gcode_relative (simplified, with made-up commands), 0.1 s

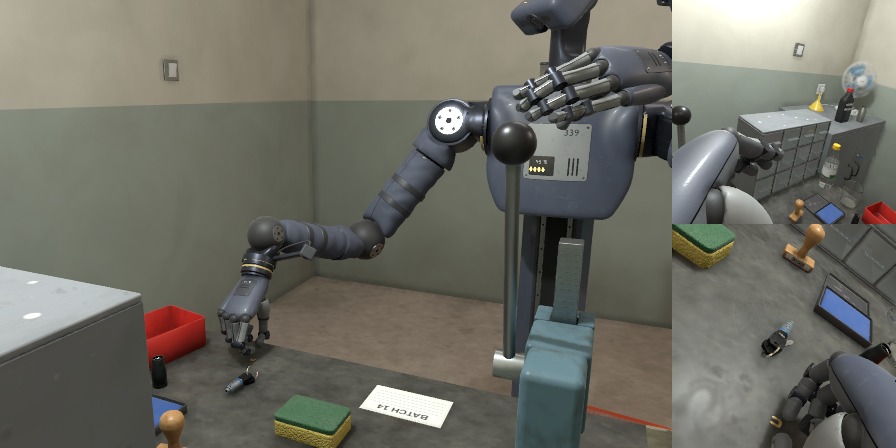R 561 -456 11, -2 8 -100, 100 1 -2, 4, tips 18 34 106, 18 61 107, 7 43 74, -10 40 66, -21 39 60. L 607 22 451, -11 -81 -57, -90 33 -29, 96, tips 15 12 123, 21 -106 124, 4 -106 125, -13 -107 122, -28 -104 102. Camera 1345 93 473, -88 -43 -23, -44 90 -1

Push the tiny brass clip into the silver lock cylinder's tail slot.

T1 G91 G1 X0.1 Y1.4 Z0.1 A3.8 B-0.3 C-0.6 S3.3
